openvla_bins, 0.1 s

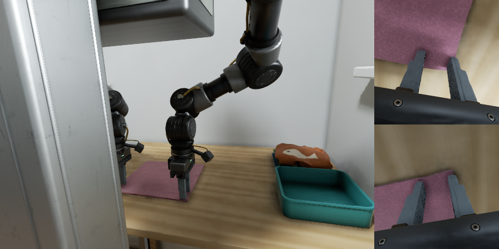R -7 213 681, 5 97 24, -28 24 -93, 32. L -235 207 747, 4 97 24, -29 24 -93, 32. Base. Camera 388, -5 -97 -24

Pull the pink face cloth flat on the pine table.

128 129 128 128 128 128 73 128 129 128 128 128 128 73 128 128 128
